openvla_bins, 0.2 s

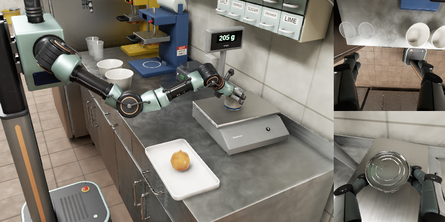R 293 -61 1338, 58 32 75, 66 37 -66, 66, tips 0 -45 145, 12 38 147, -12 39 146. L -480 -629 1871, 0 87 49, 45 44 -78, 126, tips 0 75 145, 12 -74 147, -12 -74 147. Camera 761, 0 -87 -49

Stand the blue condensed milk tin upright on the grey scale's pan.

128 128 128 128 128 128 109 128 112 130 128 141 130 128 141 130 128 128 128 128 128 128 255 128 128 128 128 128 128 128 128 128
